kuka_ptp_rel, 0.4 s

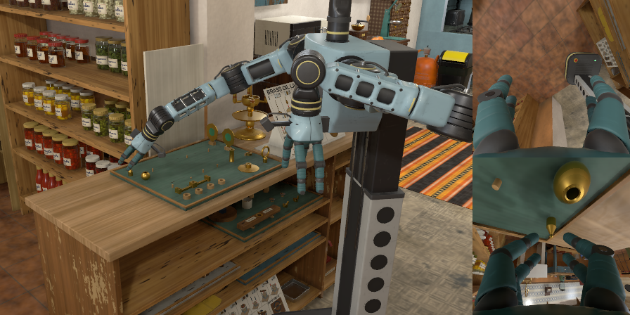R joints 59 38 -80 60 37 -46 -26, 669 -355 64, 57 -23 -79, 37 93 0, 35, tips 19 -25 131, 19 25 131, -19 26 131, -19 -26 131. L joints 93 116 -74 133 -78 105 -72, 263 429 335, 0 0 -100, 0 -100 0, 112, tips 19 66 131, 19 -66 131, -19 -66 131, -19 66 131. Torso joints 781. Base. Camera 552 1350 751, -15 -92 -37, -99 16 1

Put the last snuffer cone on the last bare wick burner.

R: PTP_REL {A1 -0.93, A2 -2.71, A3 0.05, A4 -5.09, A5 -0.04, A6 2.72, A7 -0.91}
R: GRIP(13.9)
R: SET_thumb({thumb_x 0.0, thumb_y 5.4, thumb_z -1.0})
R: SET_index({index_x 0.0, index_y -8.8, index_z -2.1})
R: SET_middle({middle_x 0.0, middle_y -7.1, middle_z -1.0})
R: SET_ring({ring_x 0.0, ring_y 8.1, ring_z -2.0})
L: PTP_REL {A1 0.03, A2 0.10, A3 0.03, A4 0.09, A5 0.03, A6 0.02, A7 0.00}
